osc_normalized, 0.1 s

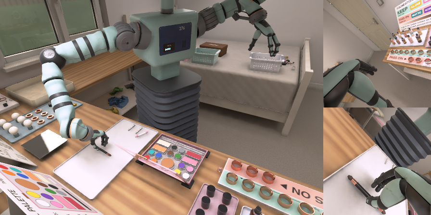R 152 -477 36, 0 0 -100, -39 92 0, 20, tips 13 23 105, 20 56 106, 5 56 105. L 418 176 411, 0 0 -100, -100 0 0, 81, tips 13 10 103, 18 -89 104, 3 -90 105. Base. Camera 863 -554 642, -73 43 -53, 53 85 -4

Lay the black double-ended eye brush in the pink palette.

[0.000, -0.001, -0.035, 0.000, 0.000, 0.000, 0.50, 0.000, 0.000, 0.000, 0.000, 0.000, 0.000, 0.000, 0.000, 0.000, 0.000, 0.000, 0.000, 0.000, 0.000, 0.000, -1.00, 0.000, 0.000, 0.000, 0.000, 0.000, 0.000, 0.000, 0.000, 0.000, 0.000, 0.000, 0.000]
